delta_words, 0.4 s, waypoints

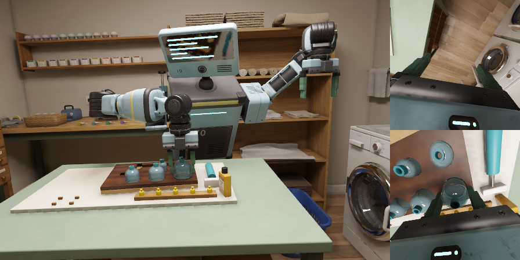R -53 278 784, 0 100 0, 100 0 0, 57. L 440 62 908, 0 100 0, 98 0 17, 110. Base. Camera 344, -1 19 98, 100 4 0

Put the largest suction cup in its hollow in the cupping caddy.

R down 8 close 6 L right 0 B500500500
